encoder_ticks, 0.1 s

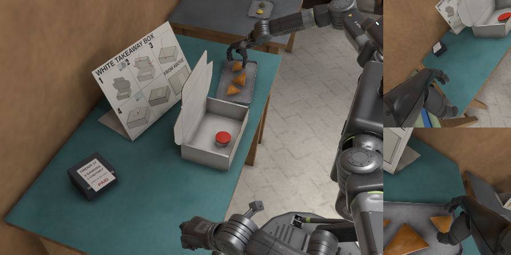R joints 99 60 -120 78 66 -39 56, 580 -458 45, 0 0 -100, 95 -33 0, 60, tips 15 10 124, 24 84 126, 7 84 125, -10 40 66, -22 39 60. L joints 75 113 -77 122 99 -47 -8, 319 463 163, 0 0 -100, -97 26 0, 67, tips 15 -6 124, 24 -88 126, 7 -88 126, -10 -40 66, -21 -39 60. Torso joints 276. Base. Camera 139 873 1065, 31 -62 -72, -89 -45 -1
3169,2729,683,2941,2794,1603,2686,60,15,10,124,24,84,126,7,84,125,-10,40,66,-22,39,60,2907,3333,1168,3431,3172,1517,1955,67,15,-6,124,24,-88,126,7,-88,126,-10,-40,66,-21,-39,60,276,0,0,2048

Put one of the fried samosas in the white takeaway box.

3141,2721,684,2929,2774,1624,2706,60,15,9,124,24,84,126,7,84,125,-10,40,66,-21,39,60,2907,3333,1168,3431,3172,1517,1955,67,15,-5,124,24,-88,126,7,-87,126,-10,-40,65,-22,-39,59,276,0,0,2048
